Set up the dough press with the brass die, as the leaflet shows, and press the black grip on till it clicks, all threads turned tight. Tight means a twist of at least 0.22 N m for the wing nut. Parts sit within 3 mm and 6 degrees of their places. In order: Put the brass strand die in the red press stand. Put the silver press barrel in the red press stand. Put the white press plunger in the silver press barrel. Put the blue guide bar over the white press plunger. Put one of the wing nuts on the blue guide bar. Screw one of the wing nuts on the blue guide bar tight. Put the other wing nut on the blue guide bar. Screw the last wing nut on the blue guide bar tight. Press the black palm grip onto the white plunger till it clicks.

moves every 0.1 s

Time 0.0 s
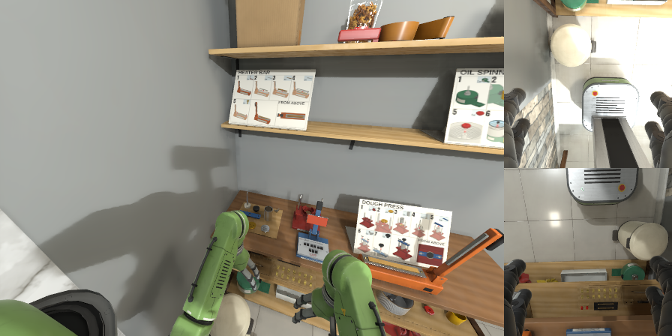C530 R548663300500600500405500532126t518426647i518574647m482574647r482426647e548628228 L483663333500600500595500468126t518574647i518426647m482426647r482574647e459627265

R500499499 L500499499t500499500i500501500m500501500r500499500
R500499500 L496502504501489500500t500494500i500506500m500506500r500494500
R500500501 L490506511502472500500t500488500i500512500m500512500r500488500
R499500504 L486509516502461500500t500489500i500512500m500512500r500488500
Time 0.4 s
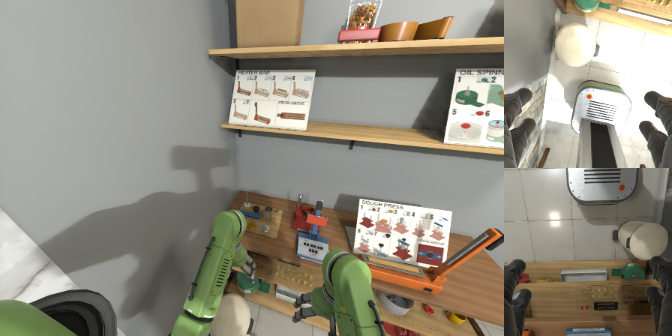C530 R548663300500600500405500532126t518426647i518574647m482574647r482426647e548628229 L482664336500600501599500487119t518568647i518433647m482433647r482567647e459629267

R499500508 L485510518502458500500t500491500i500511500m500511500r500489500e500509510
R500500512 L485511518502457500500t500494500i500511500m500511500r500489500e500503508
R500500514 L486511517503457501500t500495500i500504500m500504500r500496500e500501509
R500499516 L486509517503457502500t500495500i500504500m500504500r500496500e500502511
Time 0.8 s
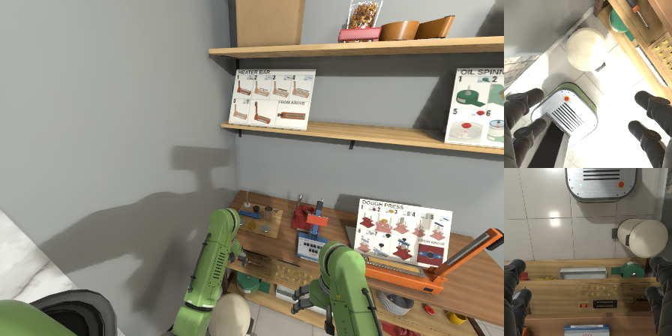C530 R548663306500600499405500532126t518426647i518574647m482574647r482426647e548627233 L475669345497600503583500556095t518556647i518445647m482445647r482555647e459631271

R500499517 L486509517502458502500t500500501i500506500m500506500r500494500
R515500518501505500500e500500510 L486510518502458502500t500488501i500527499m500527499r500473499e501506516
R538500517501512500500e503497507 L486510518502457502500t500499500i500501500m500501500r500499500e501505517
R557500513500517500500 L486509518502457502500t500494499i500504500m500504500r500496500
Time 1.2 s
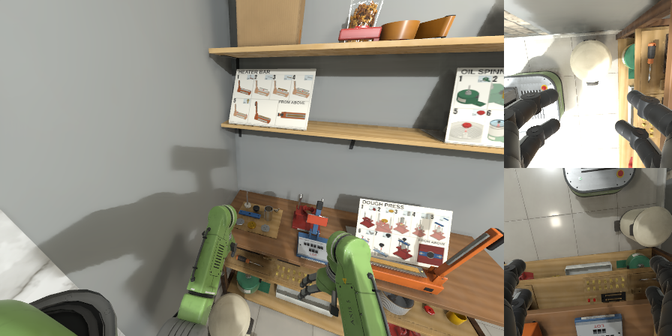C530 R559663314500600500410500543126t518426647i518574647m482574647r482426647e550625240 L468673353493600502533501594077t518550648i518458647m482458647r482542647e459633278

R567500507500519500500 L487509517501458503500t500503499i500487500m500487500r500513500
R573500498501521499500 L487509517501459503500
R576500488501522499500 L487509516501461502500
R576500478500523499500 L491505511501472501500
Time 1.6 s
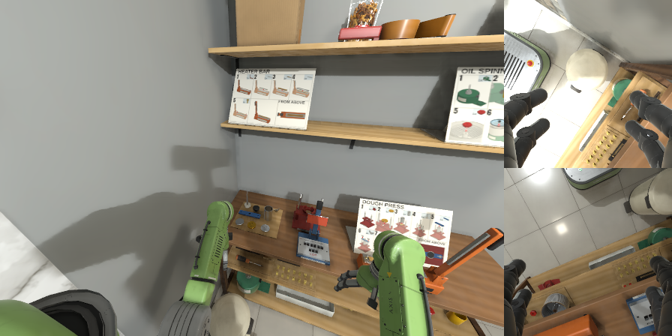C530 R590663312499600500428499569126t518426647i518574647m482574647r482426647e558625245 L462678360490599497474501597087t518552647i518448647m482449647r482552647e459635287

R575500468500523499500 L495501504501488501500
R572500457500524499500
R567500448500524499500e519499487
R560500442500523498500e516498484 L501499498500500500500
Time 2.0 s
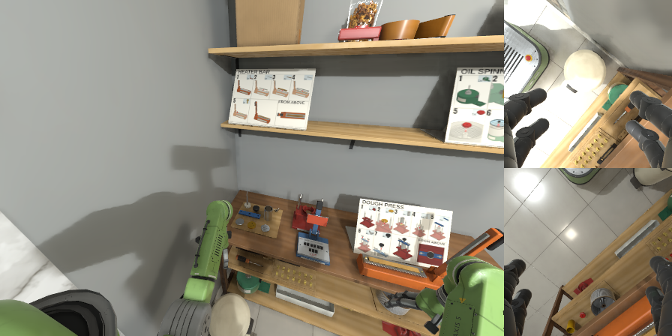C530 R620664293499600501456499590126t518426647i518574647m482574647r482426647e567625242 L462678361489599497469500595088t518552647i518448647m482448647r482552647e459636289

R554500438499523498500
R546501435499522499500
R540500434499522499500
R532500435499521499500
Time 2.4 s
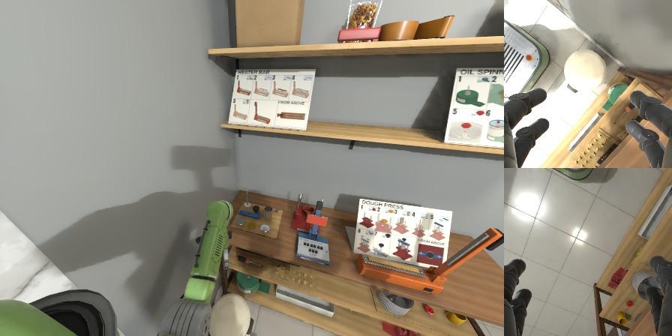C530 R638664269499600501483499599126t518426647i518574647m482574647r482426647e573625235 L462679361489599496469500595088t518552647i518448647m482448647r482552647e459636289

R526500437499519499500
R520501440499517499500
R514500444499516499500
R510500449499515500500
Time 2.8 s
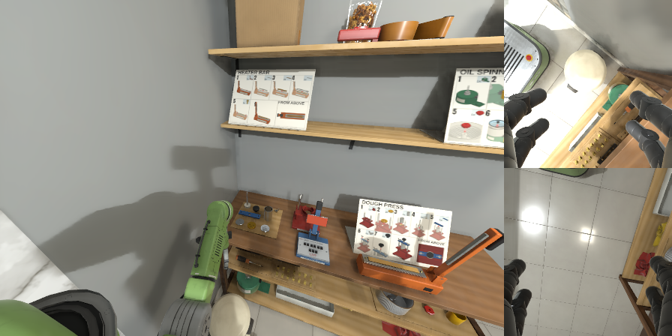C530 R648664241500600501513499599126t518426647i518574647m482574647r482426647e576626228 L462678361489599496469500595088t518552647i518448647m482448647r482552647e459636289

R506500456499513500500
R503500463499510500500
R502500470499508499500
R501499478499506499500
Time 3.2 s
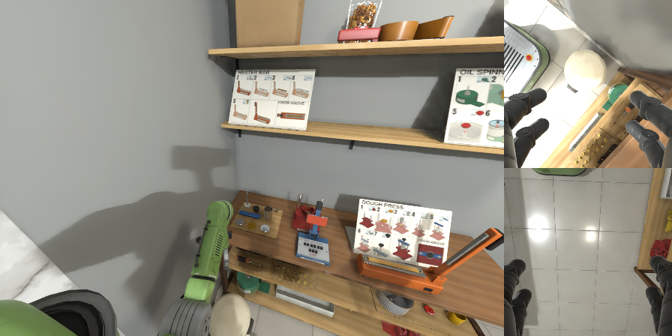C530 R650665226500600500527500596126t518426647i518574647m482574647r482426647e577626223 L462678361489599496469500595088t518552647i518448647m482448647r482552647e459636289

R500499486499504500500
R499499493
hold
R499500499
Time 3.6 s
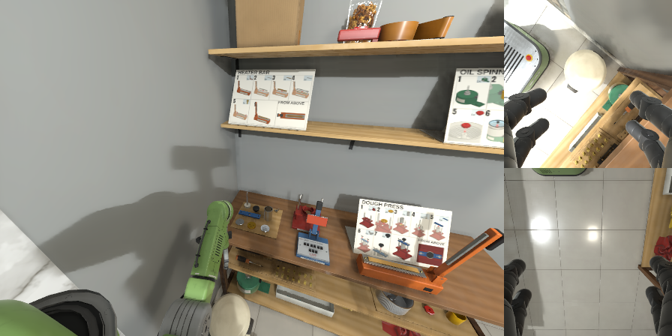C530 R650665224500600500529500596126t518426647i518574647m482574647r482426647e577626222 L462678361489599496469500595088t518552647i518448647m482448647r482552647e459636289

hold
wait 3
R498498499 L498499499
hold
hold
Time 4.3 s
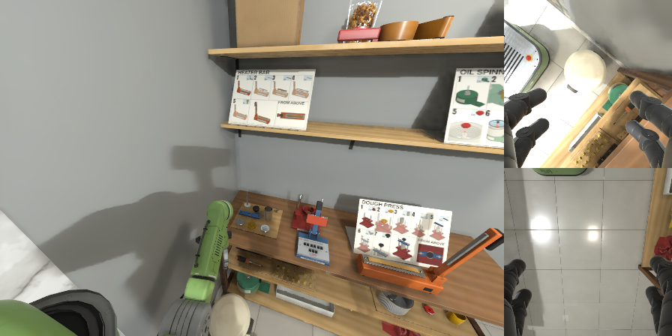C530 R650664224500600500529500596126t518426647i518574647m482574647r482426647e577626222 L462678361489599496469500595088t518552647i518448647m482448647r482552647e459636289

hold
B503498500
B510494500
B519489500
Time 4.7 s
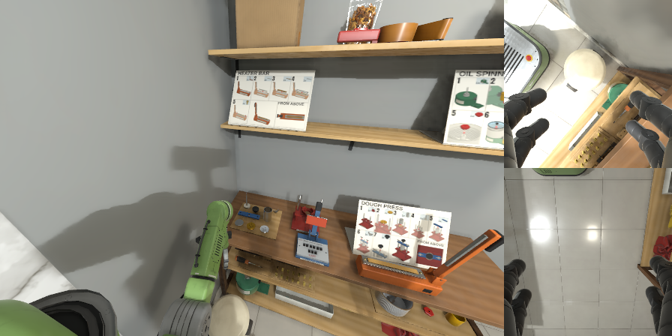C530 R650664224500600500529500596126t518426647i518574647m482574647r482426647e577626223 L462678362490599497469500595088t518552647i518448647m482448647r482552647e459636290

B528483500
B537478500
B544474500
B549470500
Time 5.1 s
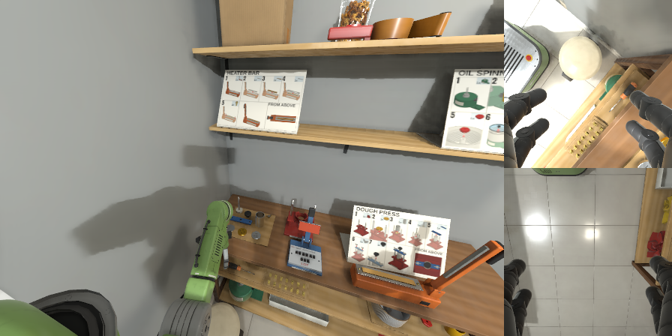C530 R650664224500600500529500596126t518426647i518574647m482574647r482426647e575626221 L462678361489599497469500595088t518552647i518448647m482448647r482552647e457636288

B553468500
B555467500
B555467500
B553468500
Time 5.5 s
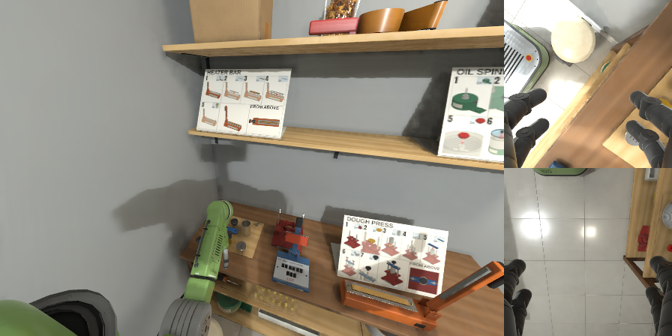C530 R650665224500600500529500596126t518426647i518574647m482574647r482426647e574626220 L462678361489599496469500595088t518552647i518448647m482448647r482552647e456636287

B550470500
B545473500
B538477500
B530482500
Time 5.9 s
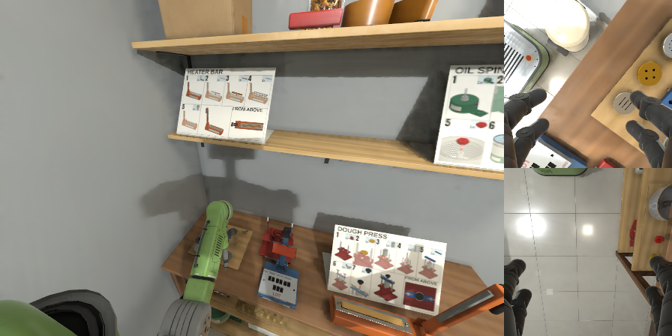C530 R649665223499600499529501596126t518426647i518574647m482574647r482426647e574626220 L461678360489599496469500595088t518552647i518448647m482448647r482552647e456635286

B521487500
B512493500
B506498500
B510500500
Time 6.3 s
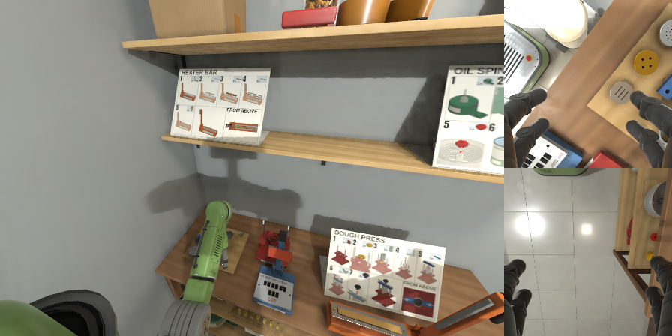C530 R649665223500600500529500596126t518426647i518574647m482574647r482426647e575626222 L461678360489599497469500595088t518552647i518448647m482448647r482552647e458636288

L498500499 B520499500
R501500503500500500500 B532497500
B541496499
B547496499
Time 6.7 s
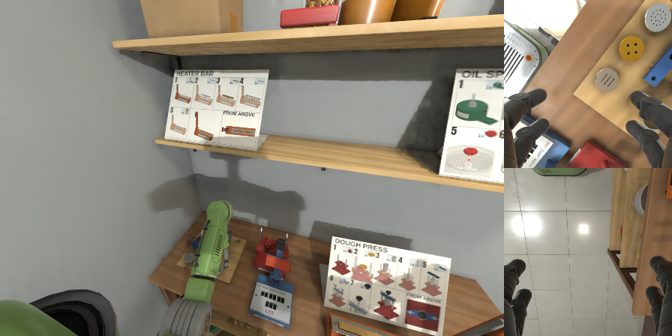C530 R650664224500600500529500596126t518426647i518574647m482574647r482426647e576626221 L462678362489599497469500595088t518552647i518448647m482448647r482552647e458636288

B551496499
B550496499
B546497499
B540497500
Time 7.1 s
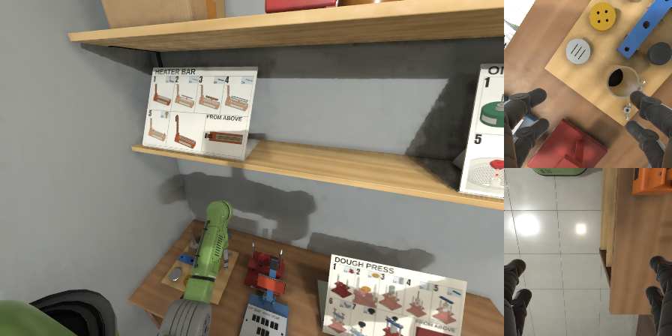C530 R649665223500600500529500596126t518426647i518574647m482574647r482426647e575626219 L461679360489599496469500595088t518552647i518448647m482448647r482552647e457636286

B532497500
B522498500
R499500498 B510499500
hold
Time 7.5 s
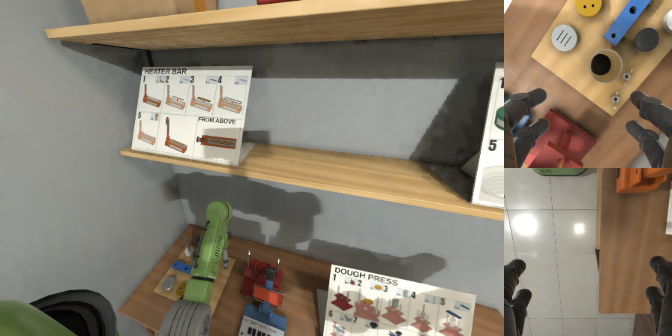C530 R649665222500600500529500596126t518426647i518574647m482574647r482426647e575626220 L461679359489599496469500595088t518552647i518448647m482448647r482552647e457635287

hold
hold
hold
hold
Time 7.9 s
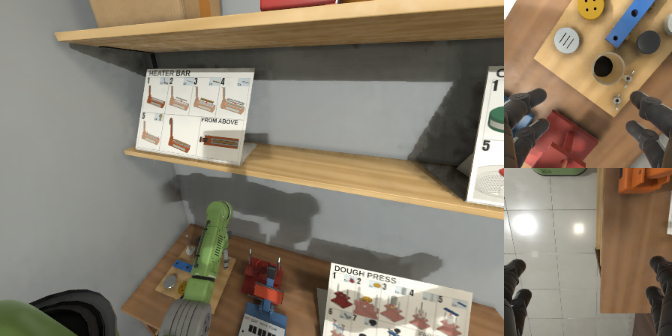C530 R650664224500600500529500596126t518426647i518574647m482574647r482426647e577626223 L462678361489599497469500595088t518552647i518448647m482448647r482552647e459636290

hold
hold
hold
hold
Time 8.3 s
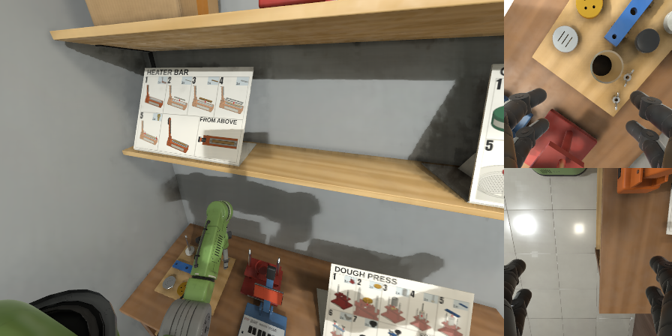C530 R650665223500600500529500596126t518426647i518574647m482574647r482426647e577626222 L462678361489599496469500595088t518552647i518448647m482448647r482552647e458636289

Re500501500 L489503494500482501500e497496498
L479507490499464502500
L475509488499456501500
L475509488499455501500
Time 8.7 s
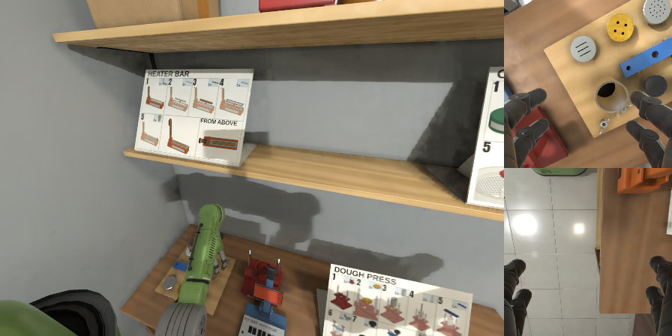C530 R650666224500600500529500596126t518426647i518574647m482574647r482426647e577628222 L455682357490599491432500573088t518552647i518448647m482448647r482552647e456637288

L475509488498456502500
L475510488498456501500
L475510489498456501500
L475511489497456500500
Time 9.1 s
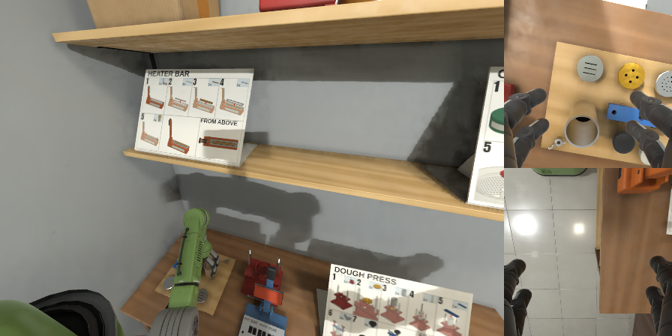C530 R650665224500600500529500596126t518426647i518574647m482574647r482426647e577627222 L443687352499599483400500507088t518552647i518448647m482448647r482552647e451640287

L475512489497456500500
L475512489498456500500
L476513489498456499500
L476514489498456499500
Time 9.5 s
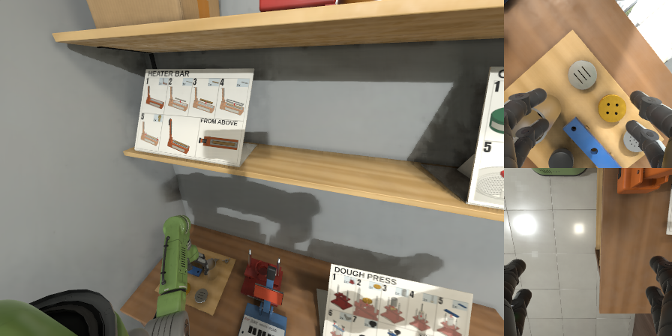C530 R650665224500600500529500596126t518426647i518574647m482574647r482426647e577627222 L434692348510598483413500450088t518552647i518448647m482448647r482552647e446644285

L476514490499458499500
L477515491499463499500
L479514492499477499500
L482512494500492500500
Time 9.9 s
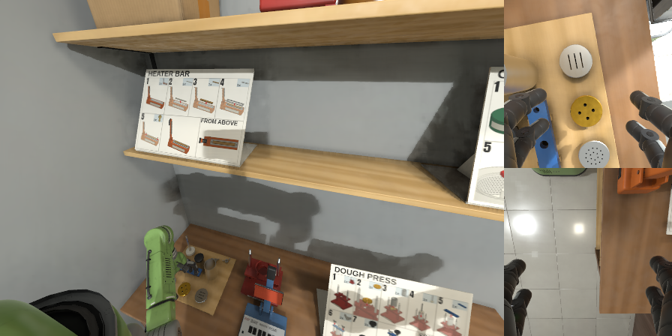C530 R650665224500600500529500596126t518426647i518574647m482574647r482426647e577627222 L424699344520597488450500413088t518552647i518448647m482448647r482552647e442651282

L489507496
hold
hold
hold
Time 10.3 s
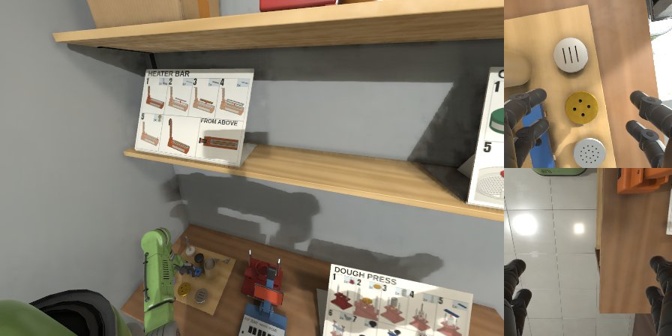C530 R650665224500600500529500596126t518426647i518574647m482574647r482426647e577627222 L422700344519597489450500413088t518552647i518448647m482448647r482552647e441652282

hold
L502504501t500496500i500502500m500502500r500498500
L504509503500499500500t500493500i500507500m500507500r500493500
L504515504t500494500i500509500m500509500r500491500
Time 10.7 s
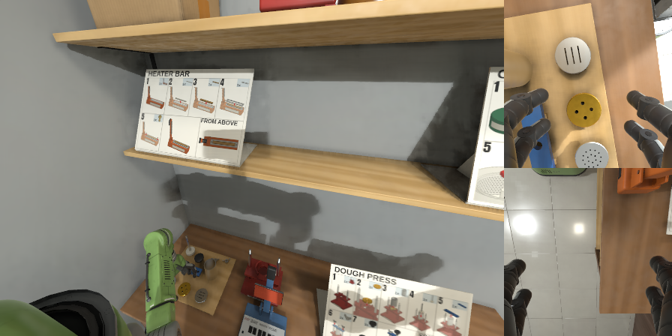C530 R650665224500600500529500596126t518426647i518574647m482574647r482426647e577627222 L424703345519597489451499413079t518547647i518452647m482452647r482548647e442653282

L503520502t500498500i500504500m500504500r500496500
L502523501i500504500m500504500r500496500
L501524500t500500499
L500521499t500498500
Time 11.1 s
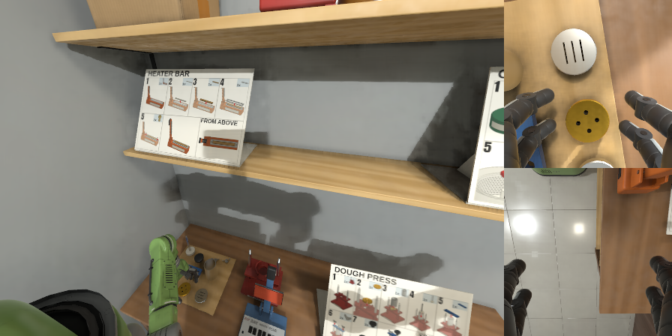C530 R650665224500600500529500596126t518426647i518574647m482574647r482426647e577627222 L424713345519597488451499413073t518546646i518457647m482457647r482543647e442655282

L500515499t500496500
L500508499t500495500i500509499m500509499r500491499
Lt500498500i500501500m500501500r500499500
L500500499i500499500m500499500r500501500
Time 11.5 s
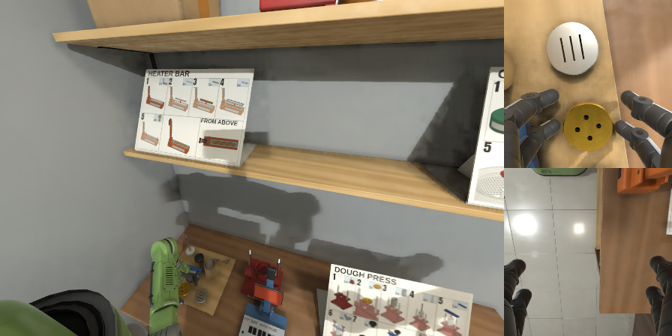C530 R650665224500600500529500596126t518426647i518574647m482574647r482426647e577627222 L424716345519597489451500413064t518542647i518461647m482462647r482539647e442655282

hold
Lt500497500i500504500m500504500r500496500
Lt500491500i500509500m500509500r500491500
Lt500498500i500502500m500502500r500498500
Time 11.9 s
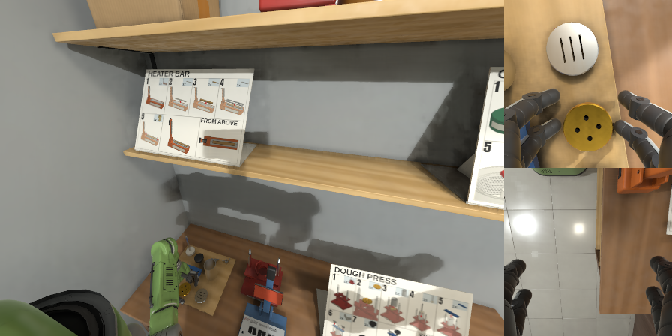C530 R650665224500600500529500596126t518426647i518574647m482574647r482426647e577627222 L425716345519598489451500413057t518537647i518464647m482464647r482536647e442655281

Lt500492499i500511498m500511498r500489498
Lt500496500i500504500m500504500r500496500
Lt500495500i500504500m500504500r500499500
Lt500497499i500504499m500507499r500493499
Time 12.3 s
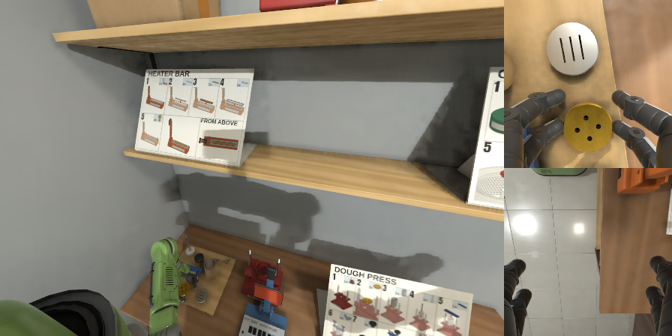C530 R650665224500600500529500596126t518426647i518574647m482574647r482426647e577627222 L425716345519598489451500413047t518532647i518469647m482466647r482535647e442655281

Lt500491498i500514496m500517496r500483496
Lt500486496i500522493m500525493r500474493
Lt500490498i500515496m500522495r500478495
Lt500507502i500488503m500502500r500497500
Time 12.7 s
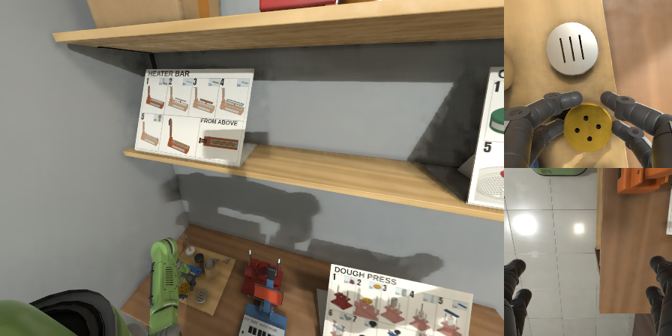C530 R650665224500600500529500596126t518426647i518574647m482574647r482426647e577627222 L425716345519597489451500413017t518520643i518487641m482467646r482533646e442655281

hold
Lm500503500r500496500
L500498499m500504500r500495500
L502490500i500498501m500505500r500494500
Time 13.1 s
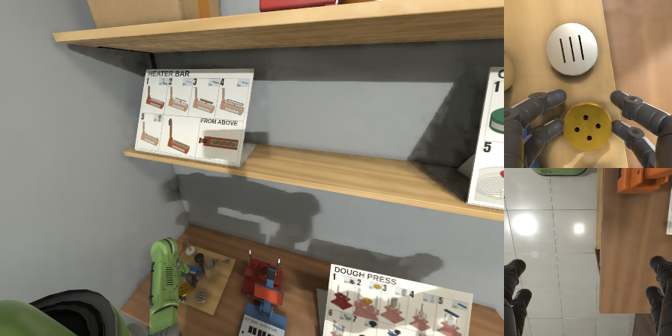C530 R650665224500600500529500596126t518426647i518574647m482574647r482426647e577627222 L425716345519597489451500413045t518531646i518469646m482466647r482534647e442655281

L506481501m500506500
L513472503m500506499r500494499
L521467505m500501500r500499500
L528462508m500498500r500502500
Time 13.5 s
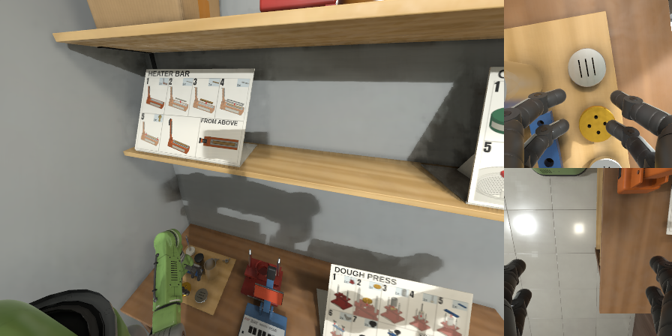C530 R650665224500600500529500596126t518426647i518574647m482574647r482426647e577627222 L432703347519598489451500413046t518531646i518469647m482471647r482529647e444654282

L533460510
L537460511
L539460511
L540461511
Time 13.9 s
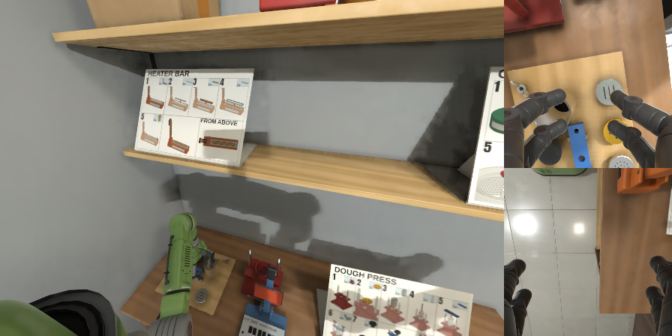C530 R650665224500600500529500596126t518426647i518574647m482574647r482426647e577627222 L448686352519598489451500413046t518531646i518469647m482469647r482531647e448645285

L540464513
L542467515
L543469516
L544472517
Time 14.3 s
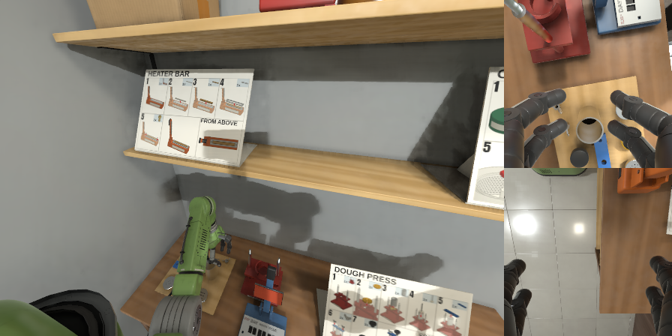C530 R650665224500600500529500596126t518426647i518574647m482574647r482426647e577627222 L467672359518598489451499413046t518531646i518469647m482469647r482531647e453633291

L545474517
L547476517
L548478517501499499500
L547482516
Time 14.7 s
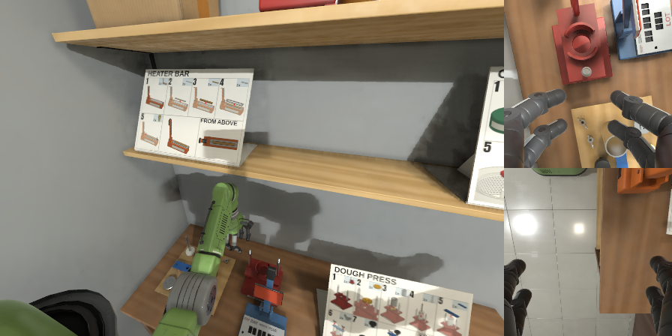C530 R650665224500600500529500596126t518426647i518574647m482574647r482426647e577627222 L488662366519598489451499413046t518531646i518469647m482469647r482531647e461625300

L546486513
L542493509
L537501504
L530510498
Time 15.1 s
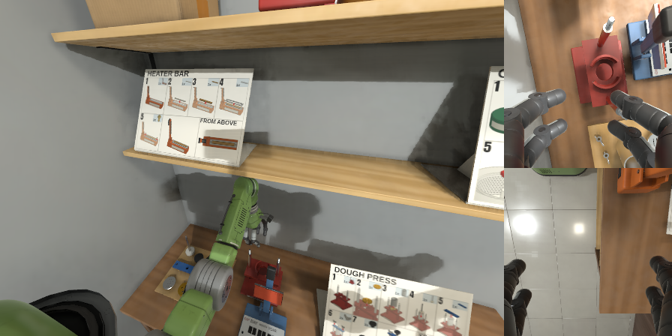C530 R649666223500600500529500596126t518426647i518574647m482574647r482426647e576627222 L506661369519598489451499413046t518531646i518469647m482469647r482531647e470624307

L524518492
L517527486
L512534482
L507536479500500499500
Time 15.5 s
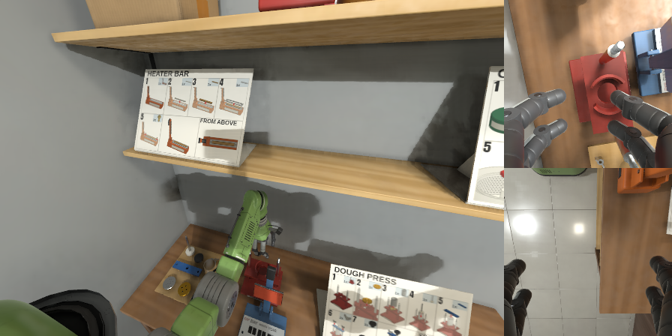C530 R649666223500600500529500596126t518426647i518574647m482574647r482426647e576627222 L513674364519598489452500413046t518531646i518469647m482469647r482531647e473634303

L503535479
L501528483
L499521487
L499511493
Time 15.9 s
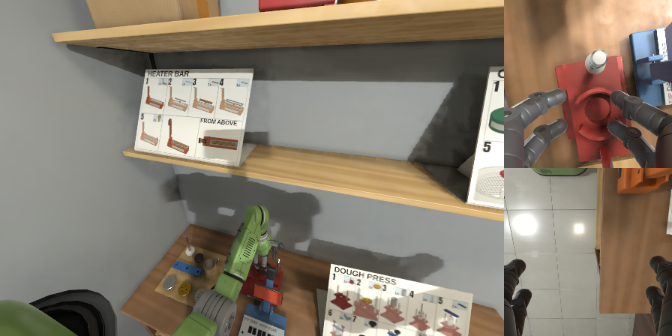C530 R650666224500600500529500596126t518426647i518574647m482574647r482426647e576627222 L514685357519597489452500412046t518531646i518469647m482469647r482531647e472642296

hold
hold
hold
L498499499
L497498499t500503500i500497500m500497500r500503500
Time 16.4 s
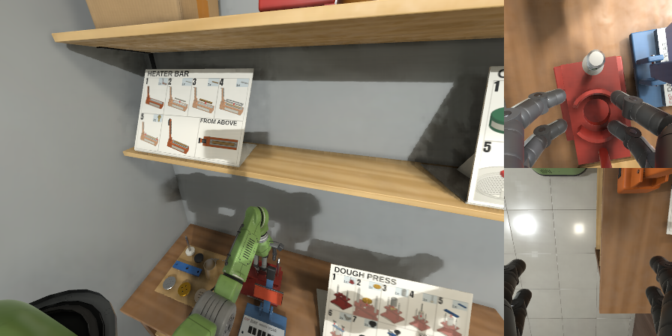C530 R650666224500600500529500596126t518426647i518574647m482574647r482426647e576627222 L514685357520597489452500413046t518531646i518469647m482469647r482531647e472643295

L492491500t500509500i500492500m500491500r500509500
L484484501t500514500i500487500m500486500r500514500
L473482503t500517500i500483500m500483500r500517500
L463483504t500513500i500486500m500486500r500514500
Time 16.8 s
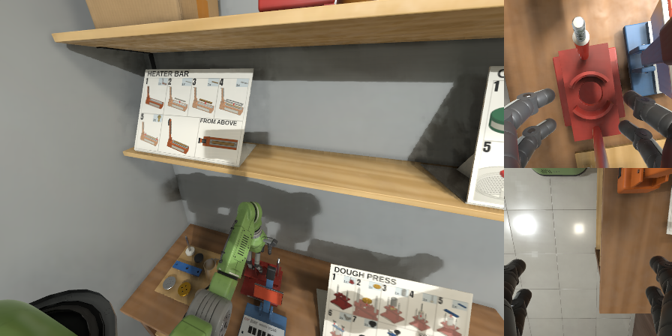C530 R649666224500600500529500596126t518426647i518574647m482574647r482426647e576627222 L508680358520597489452500412071t518545647i518457647m482456647r482543647e469641295

L452486503
L446490502
L444498498
L444506494
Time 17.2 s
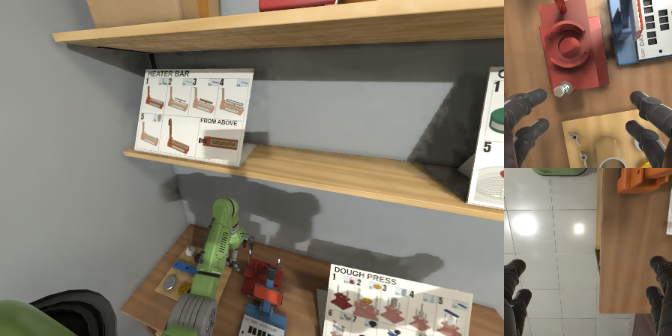C530 R650665224500600500529500596126t518426647i518574647m482574647r482426647e577627222 L483676358520597489452501412087t518552646i518449647m482448647r482552647e461638293

L445512491
L446515489
L447518488
L447520488
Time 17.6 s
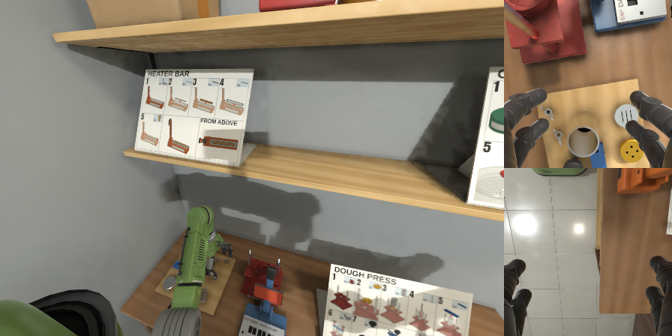C530 R650665224500600500529500596126t518426647i518574647m482574647r482426647e577627222 L463682355520597489452501412087t518552646i518449647m482448647r482552647e453641287

L448521487
L449521486
L449520487
L450521487
